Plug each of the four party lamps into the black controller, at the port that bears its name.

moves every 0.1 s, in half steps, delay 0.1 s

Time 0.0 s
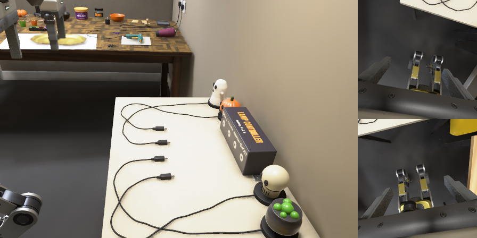C531 R416559387500600500518500402110e389525324 L414569461500600500517500402110e358531503

hold
B504500501
B515500504
B529500508
B541500511
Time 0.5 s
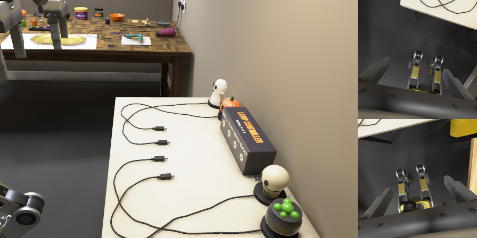C531 R425559390500600500519500402110e396525325 L422569464500600500519500402110e363531505

B551501513
B557501515
B560501516
B558501516
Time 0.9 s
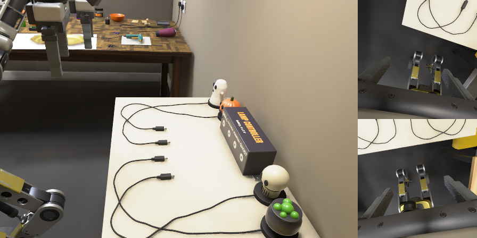C531 R451559399500600500524500403110e423525333 L444569473500600500524500403110e383531511

B553501515
B544500512
B533500509
B519500505
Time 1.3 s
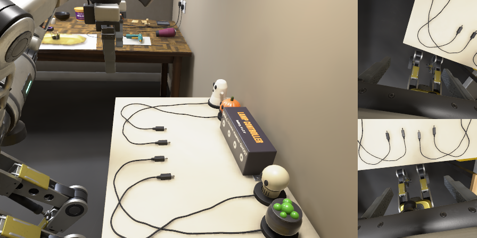C531 R468559407500600500527500404110e446525341 L458569480500600500527500404110e398531517

hold
hold
hold
hold
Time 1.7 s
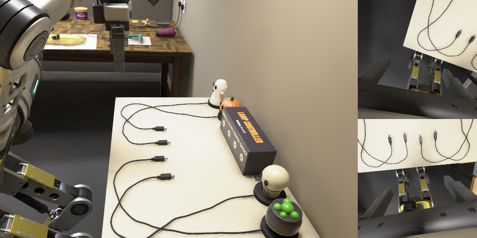C531 R468559407500600500527500404110e447525341 L459569480500600500527500404110e399531517

hold
hold
R508518506501502496480
R515542513503502490461
R525566520503504484500
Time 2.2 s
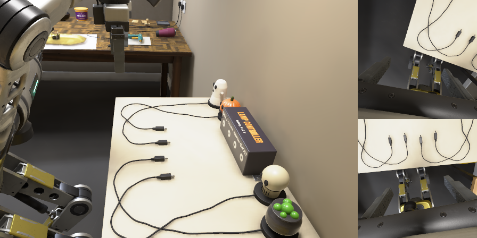C531 R470564409504600501526500404071e448526341 L459569480500600500527500404110e399531517

R532584527504506480480
R537594531505506478500
R538594529506506477480
R538594529505506475500e515504520
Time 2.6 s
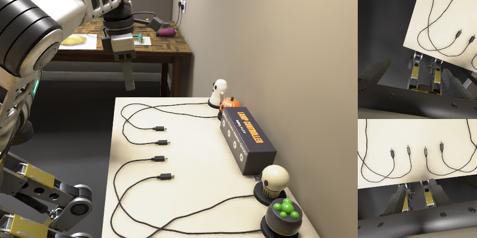C531 R478584415520598504522499402031e453529342 L459569480500600500527500404110e399531517

R538594529505506475500e514500530
R538594526505506475500e516500537
R538592523506506477500e518502544
R536584519506504484500e523508545
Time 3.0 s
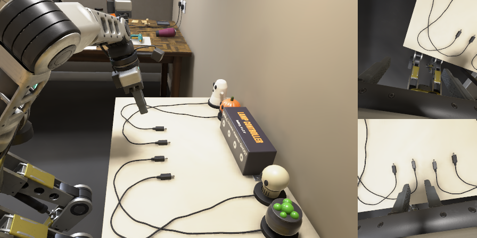C531 R485602420536593505517499402031e457529350 L459569480500600500527500404110e399531517

R533574514503502490500e524514540
R525554508e520514529
R515534504
R509516502
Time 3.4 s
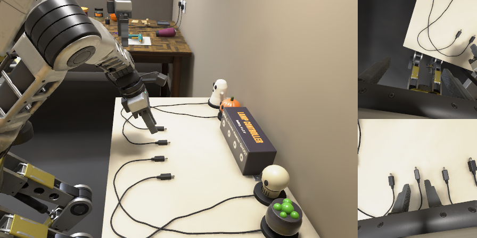C531 R492616423542591507516500401031e461531357 L459569480500600500527500404110e399531517

hold
hold
hold
hold
R506512499500502500500
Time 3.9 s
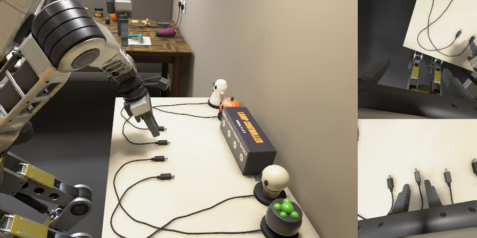C531 R492618423542591507516500401031e462532357 L459569480500600500527500404110e399531517

R513524500500504500500e521520507
R519534503e532532506
R522538502500504500500e529532509
R519530503e522526508
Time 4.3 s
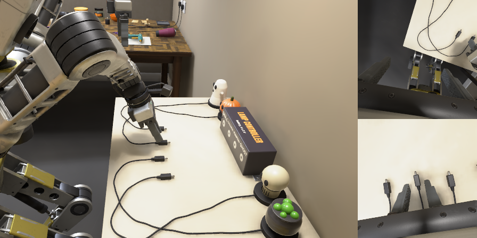C531 R496625423542591506513500401031e467537359 L459569480500600500527500404110e399531517

R512520502e517520501
R506510502
hold
R500500500
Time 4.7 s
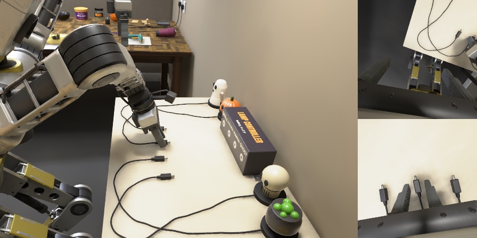C531 R498627424542591505513500401031e469540359 L459569480500600500527500404110e399531517

R498500499500500500469
hold
hold
hold
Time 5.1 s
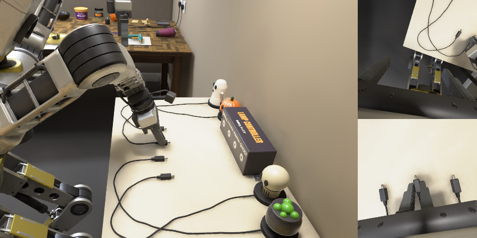C531 R498627424542591505513500401012e469540359 L459569480500600500527500404110e399531517

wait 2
R507480501
R515460497
R533446486
R551444472
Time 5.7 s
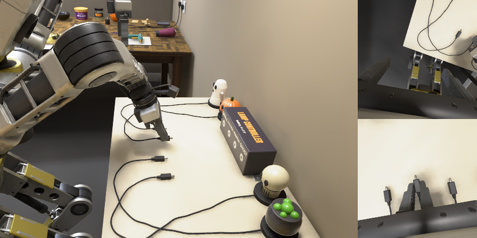C531 R503618421542591505513500401012e468539355 L459569480500600500527500404110e399531517

R567460457500498500500e503520446
R577480445e513538441
R581494437
R580500439e513540453
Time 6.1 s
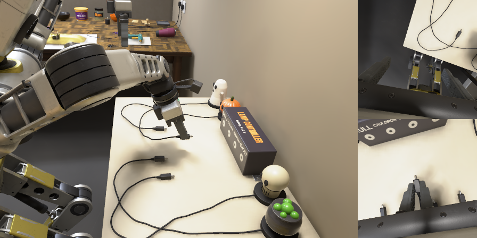C531 R518614411542591506514500401012e469545343 L459569480500600500527500404110e399531517

R583504444e517546464
R586508449500498500500
R579514464
R569518482
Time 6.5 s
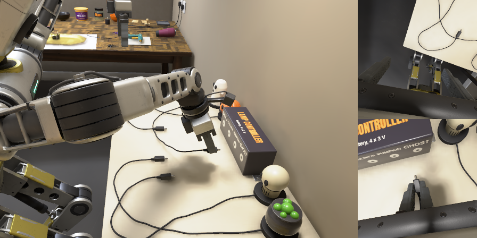C531 R536616400541591507515501401012e473554338 L459569480500600500527500404110e399531517

R551518495
R533514501
R516506503
hold
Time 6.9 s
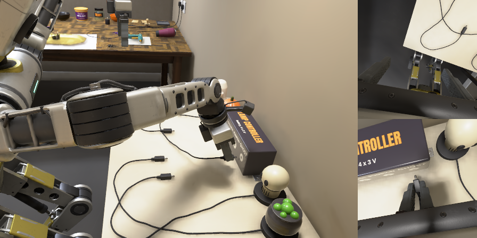C531 R544619400542591506515500401012e476557341 L459569480500600500527500404110e399531517

hold
hold
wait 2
R497500500
hold
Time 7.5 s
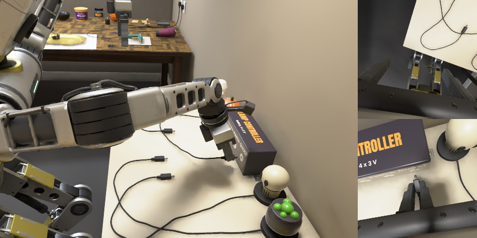C531 R544619400542591506515500401012e476557341 L459569480500600500527500404110e399531517

hold
hold
R510500500
R517500501
R519500503
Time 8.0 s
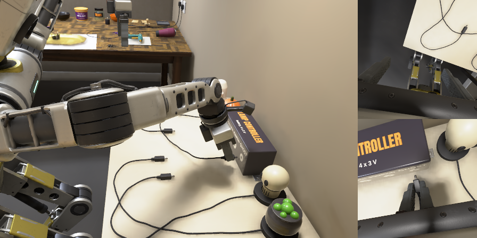C531 R545619400542591506515500401012e476558342 L459569480500600500527500404110e399531517

R519500503
R522500502500500497500
R523500504
R524500502
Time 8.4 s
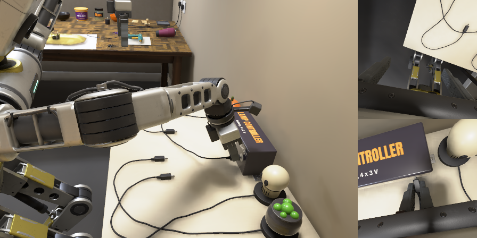C531 R549619400541591506515500401012e478559345 L459569480500600500527500404110e399531517

R523500504501500496500
hold
R524500502
hold
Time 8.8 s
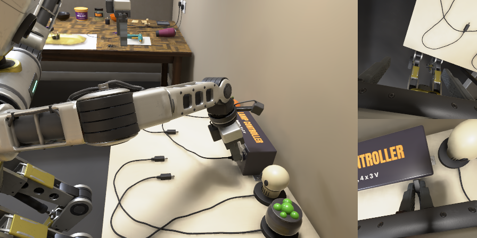C531 R549619400540591506515500401012e478560346 L459568480501600500527500404110e399531517

R524500502502500491500
hold
hold
R510500500502500494500
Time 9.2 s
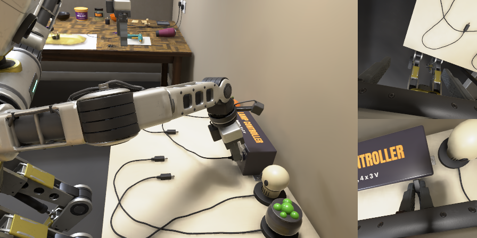C531 R549619400540591505515499401012e478559346 L459568480501600500527500404110e399531517

R498500499501500496500
R497498500
R497498500
hold
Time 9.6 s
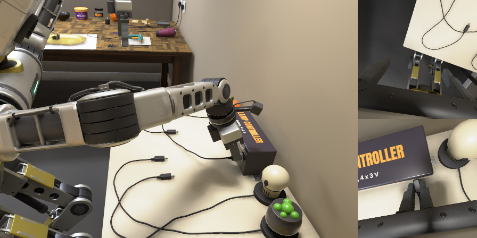C531 R549619400542591506515500401012e478559344 L459569480500600500527500404110e399531517

hold
R497498500500500500519
hold
hold
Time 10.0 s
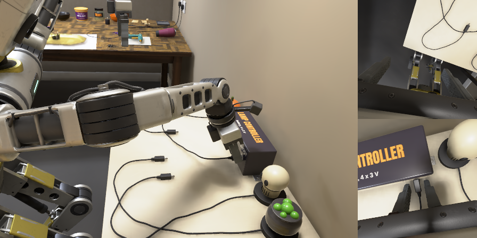C531 R549619400542590506515500401031e477559344 L459569480500600500527500404110e399531517

hold
R494492498
R483474499
R460460498e480468481
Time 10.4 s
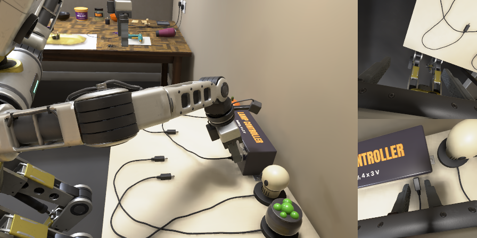C531 R546615400542590506515500401031e476557343 L459569480500600500527500404110e399531517

R433452499
R411462501
R400480505502502501500
R396496507
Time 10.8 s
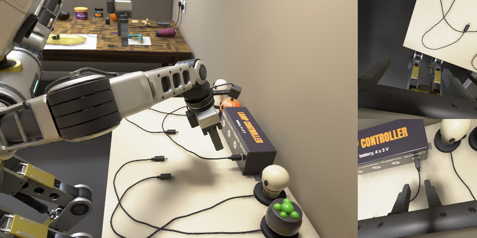C531 R529609400542590506514500401031e470550335 L459569480500600500527500404110e399531517

R393504507e472476477
R390506507499502502500
R391506509
R400512508
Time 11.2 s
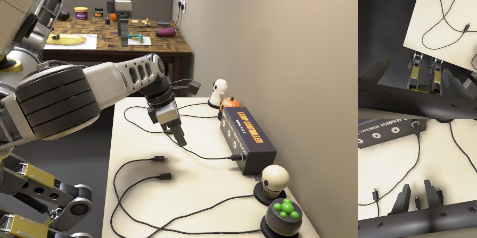C531 R502610402543590506513500401031e464545331 L459569480500600500527500404110e399531517

R411520507
R437526507e495490509
R469530506e503496513
R490524502
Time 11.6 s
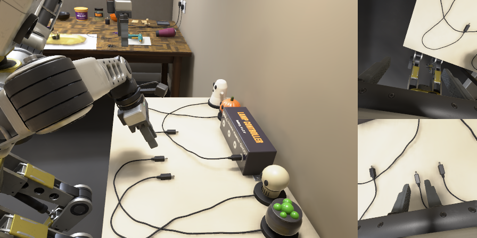C531 R491614403542590505513500401031e463543332 L459569480500600500527500404110e399531517

R499512502
hold
hold
hold
R507514501
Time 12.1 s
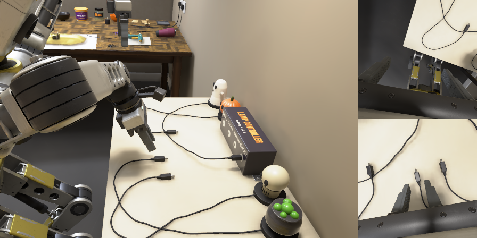C531 R491616404542591505513500401031e464544332 L459569480500600500527500404110e399531517

R513528500500498500500
R519540503
R522544502500498500500
R517538501
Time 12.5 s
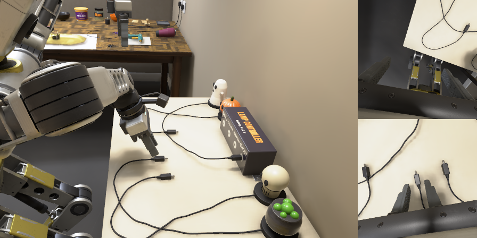C531 R494623404542591506514500401031e467548334 L459569480500600500527500404110e399531517

R512524502
R504512501
hold
hold
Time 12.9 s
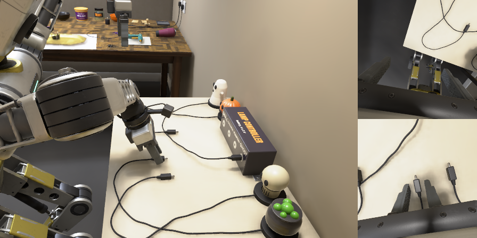C531 R496627404542591506514500401031e469549335 L459569480500600500527500404110e399531517

R500500500500500500469
hold
hold
hold
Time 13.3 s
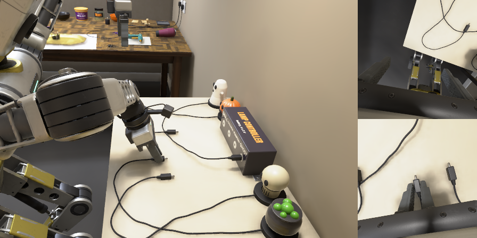C531 R496627404542591506514500401012e469549335 L459569480500600500527500404110e399531517

hold
hold
R504482501
R513464503e488484498
R530448514e489480507
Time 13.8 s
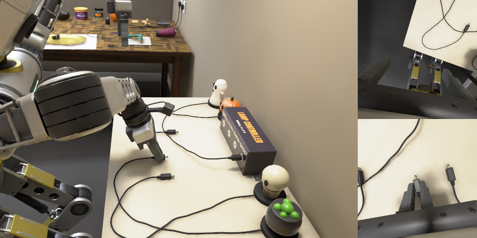C531 R497624404542591506514500401012e468548334 L459569480500600500527500404110e399531517

R548442527e498482522
R562456541
R573478550
R579492555
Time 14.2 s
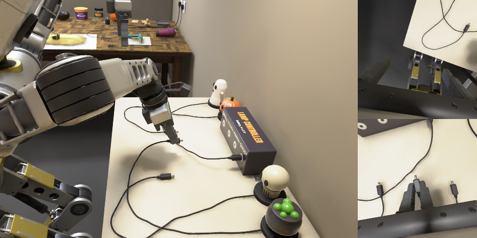C531 R510614413541591506514500401012e470546342 L459569480500600500527500404110e399531517

R581498556
R580504554
R581510546e524526564
R574516536e519526555
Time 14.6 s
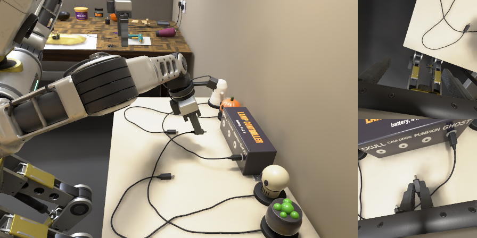C531 R530615425541591506514500401012e476551357 L459569480500600500527500404110e399531517

R563520524
R548518514
R530514507
R515506504
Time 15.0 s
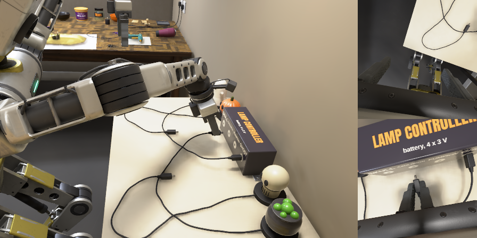C531 R539619428542591506515500401012e479556364 L459569480500600500527500404110e399531517

hold
R501500498
hold
hold
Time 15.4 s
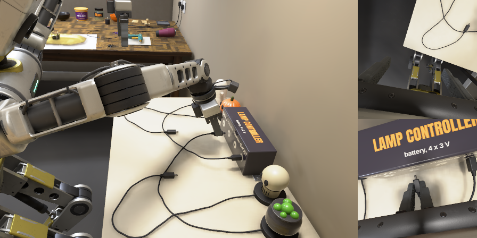C531 R540619428542591506515500401012e479557365 L459569480500600500527500404110e399531517

hold
R507500501
R516500503
R519500503
R519500503
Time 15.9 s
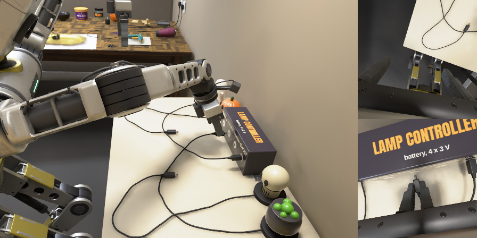C531 R542619429542591506514500401012e480558366 L459569480500600500527500404110e399531517

R520500504
R524500502501500496500
R526500503
R526500503
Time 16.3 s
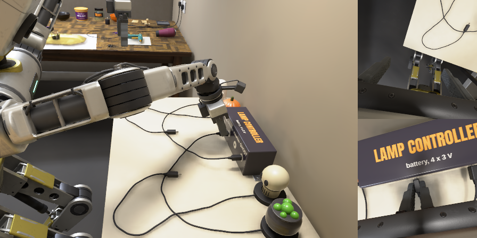C531 R545619429541591506515500401012e480560368 L459569480500600500527500404110e399531517

R524500502502500494500
hold
hold
R510500500502500494500
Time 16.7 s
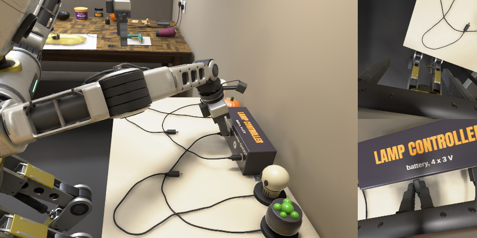C531 R545619429540591505514500401012e480560369 L459568480500600500527500404110e399531517

R498500499501500496500
R496500499
hold
hold
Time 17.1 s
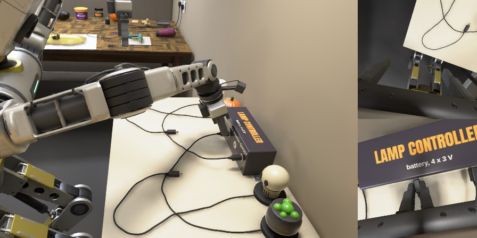C531 R545619429542590506515500401012e480559367 L459569480500600500527500404110e399531517

R497498500502500501519
hold
hold
hold
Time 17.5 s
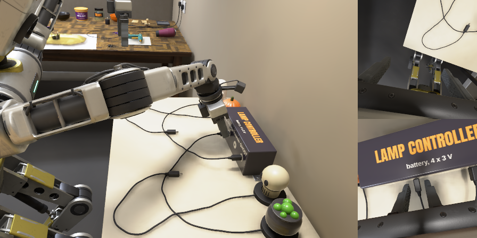C531 R544619429542591507514500401031e480559367 L459569480500600500527500404110e399531517

R498498499
R491486498
R480472499
R459460502
R440456507
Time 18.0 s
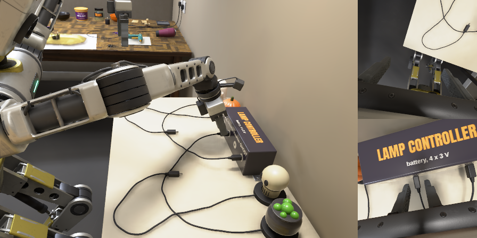C531 R541615429542591507514501401031e479555364 L459569480500600500527500404110e399531517

R423466511e477456486
R413484517
R409496518499502502500
R409504518
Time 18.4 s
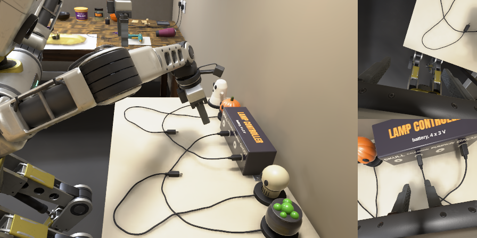C531 R523609432542590506514500401031e474547362 L459569480500600500527500404110e399531517

R410508521
R414510522
R428516518e486480520
R445524517
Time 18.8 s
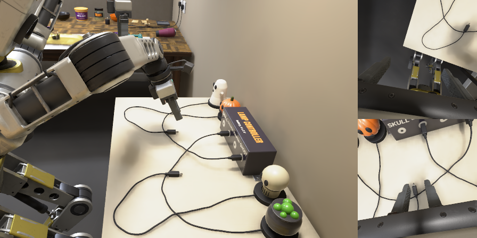C531 R504610436542591506514500401031e471542364 L459569480500600500527500404110e399531517

R470526511500500500500
R491526505
R500516503
R502504501
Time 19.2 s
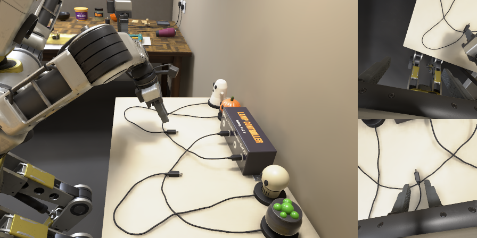C531 R498616438542591506513500401031e471542367 L459569480500600500527500404110e399531517

hold
hold
R507514501
R514528502500502500500
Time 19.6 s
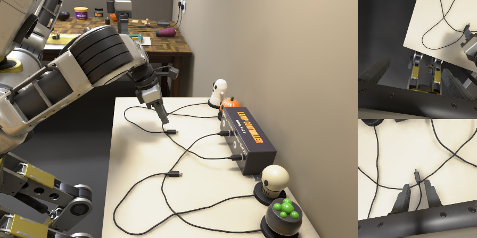C531 R499617438542591506514500401031e471543367 L459569480500600500527500404110e399531517

R519540503
R519544503
R517538501
R513524500
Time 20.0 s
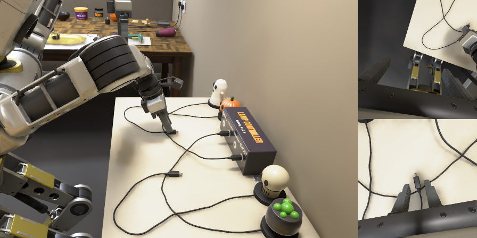C531 R504626439542591505513500401031e474548370 L459569480500600500527500404110e399531517

R504512501
R502504501
hold
R500500500500502500469
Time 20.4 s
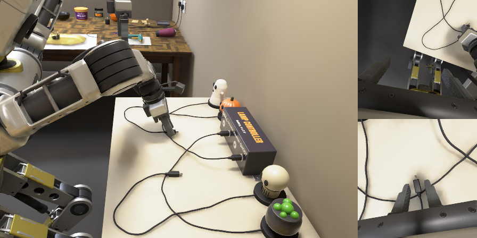C531 R504627439542591505513500401031e475549370 L459569480500600500527500404110e399531517

hold
hold
hold
hold
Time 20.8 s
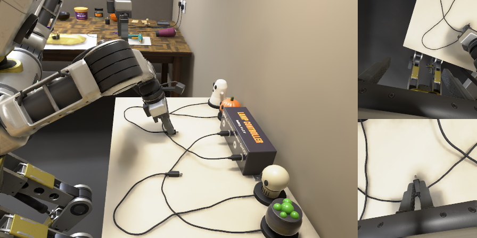C531 R504627439542591505512500401012e475549370 L459569480500600500527500404110e399531517

hold
R504482498
R511464496
R526450488500498500500
R540444474
